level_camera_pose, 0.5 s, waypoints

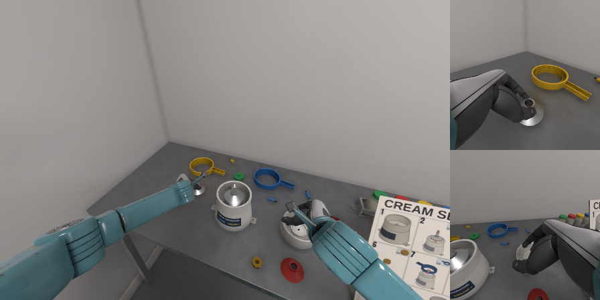R 187 441 312, -38 79 48, 78 0 62, 22, tips 15 21 124, 15 72 125, 6 44 75. L -128 583 561, 41 78 47, 75 0 -66, 11, tips 15 -28 124, 15 -64 125, 6 -45 65. Base. Head 6 35. Camera 616, 0 57 82, 100 0 0
R547610328462579548578500562022t500500500i500500500m500500500 L468646390541578547575500434011t500500500i500500500m500500500 B500500500 E500500

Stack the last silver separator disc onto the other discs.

L477623383546578542567500426000t501493498i501507498m500500499 E501500
